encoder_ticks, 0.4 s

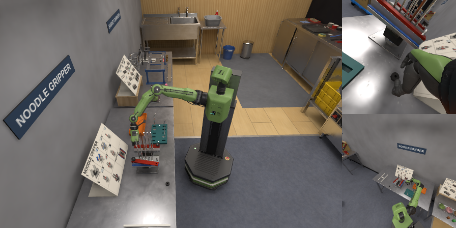R joints -48 118 71 36 97, 508 -515 811, 0 0 -100, 89 45 0, 25, tips 16 19 106, 16 75 107, 6 43 74, -10 40 66. Torso joints 532. Base. Camera 1303 133 1973, -70 -31 -65, -39 92 -2
1507,3386,2860,2463,3152,25,16,19,106,16,75,107,6,43,74,-10,40,66,532,0,0,2048

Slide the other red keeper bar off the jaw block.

1538,3419,2807,2484,3232,15,16,23,105,16,70,106,6,44,74,-10,40,67,533,0,0,2048
